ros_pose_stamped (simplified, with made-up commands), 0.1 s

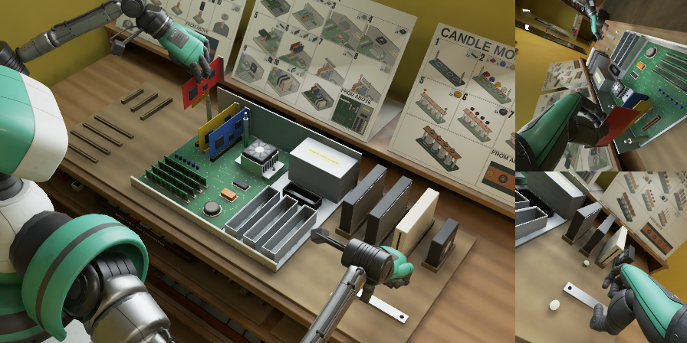R 460 -508 59, 0 -1 -100, 100 0 0, 18, tips 17 24 107, 17 70 107, 6 44 74, -10 40 66, -21 39 59. L 619 78 220, 44 1 -90, 0 100 0, 0, tips 15 -40 124, 24 -52 125, 6 -51 125, -10 -43 56, -22 -42 51. Base. Camera -251 -771 1026, 58 45 -68, 61 -79 0
right_pose: {position: {x: 0.4599, y: -0.5076, z: 0.0590}, orientation: {x: 0.707, y: 0.708, z: -0.002, w: 0.003}}
right_gripper: {position: 0.0183}
right_thumb: {thumb_x: 0.0166, thumb_y: 0.0235, thumb_z: 0.1067}
right_index: {index_x: 0.0170, index_y: 0.0700, index_z: 0.1074}
right_middle: {middle_x: 0.0061, middle_y: 0.0437, middle_z: 0.0741}
right_ring: {ring_x: -0.0099, ring_y: 0.0403, ring_z: 0.0660}
right_little: {little_x: -0.0209, little_y: 0.0392, little_z: 0.0594}
left_pose: {position: {x: 0.6190, y: 0.0781, z: 0.2201}, orientation: {x: -0.001, y: 0.974, z: 0.002, w: 0.227}}
left_gripper: {position: 0.0000}
left_thumb: {thumb_x: 0.0148, thumb_y: -0.0400, thumb_z: 0.1242}
left_index: {index_x: 0.0238, index_y: -0.0517, index_z: 0.1249}
left_middle: {middle_x: 0.0056, middle_y: -0.0513, middle_z: 0.1254}
left_ring: {ring_x: -0.0100, ring_y: -0.0431, ring_z: 0.0558}
left_little: {little_x: -0.0220, little_y: -0.0423, little_z: 0.0508}
base: {forward: 0.0000, left: 0.0000, turn_left: 0.000}

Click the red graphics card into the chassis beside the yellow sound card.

right_pose: {position: {x: 0.4600, y: -0.5068, z: 0.0593}, orientation: {x: 0.707, y: 0.708, z: -0.002, w: 0.003}}
right_gripper: {position: 0.0181}
right_thumb: {thumb_x: 0.0166, thumb_y: 0.0233, thumb_z: 0.1068}
right_index: {index_x: 0.0167, index_y: 0.0698, index_z: 0.1075}
right_middle: {middle_x: 0.0064, middle_y: 0.0437, middle_z: 0.0736}
right_little: {little_x: -0.0206, little_y: 0.0393, little_z: 0.0595}
left_pose: {position: {x: 0.6182, y: 0.0788, z: 0.1669}, orientation: {x: -0.001, y: 0.974, z: 0.000, w: 0.228}}
left_thumb: {thumb_x: 0.0169, thumb_y: -0.0562, thumb_z: 0.1182}
left_index: {index_x: 0.0218, index_y: -0.0446, index_z: 0.1223}
left_middle: {middle_x: 0.0058, middle_y: -0.0431, middle_z: 0.1213}
left_ring: {ring_x: -0.0103, ring_y: -0.0425, ring_z: 0.0561}
left_little: {little_x: -0.0216, little_y: -0.0422, little_z: 0.0507}
base: {forward: 0.0000, left: 0.0001, turn_left: 0.000}
